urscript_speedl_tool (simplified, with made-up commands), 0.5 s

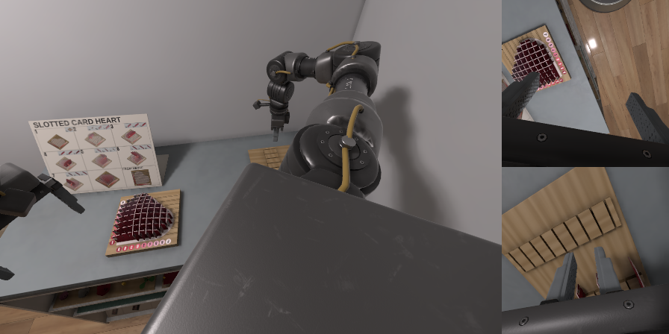R 103 579 678, 0 100 0, 9 0 100, 24. L -345 336 140, 0 100 0, -41 0 -91, 110. Base. Head -66 49. Camera 730, 0 75 66, 100 0 0

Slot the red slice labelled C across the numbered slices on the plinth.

right: speedl(in_tool([-0.212, 0.152, 0.001, 0.01, 0.00, -0.40]), a=5)
right: rq_move(199)
left: speedl(in_tool([0.000, 0.000, 0.000, 0.00, 0.00, 0.00]), a=5)
left: rq_move(0)
set_base([0.000, 0.000, 0.000])
set_head([0.00, 0.00])
